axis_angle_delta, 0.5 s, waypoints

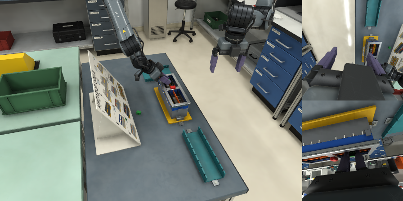R 279 -256 961, -15 69 -71, -98 -21 0, 20. L 461 -53 1154, 0 0 -100, 0 -100 0, 94. Base. Camera 1167 -388 1631, -74 4 -67, 5 100 1

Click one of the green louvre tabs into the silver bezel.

right position: 0.0 0.0 -1.1; rotation: -0.85 -0.38 -0.35 0.3; gripper: 0.0
left position: 0.0 0.1 0.0
base: 0.0 0.0 0.0
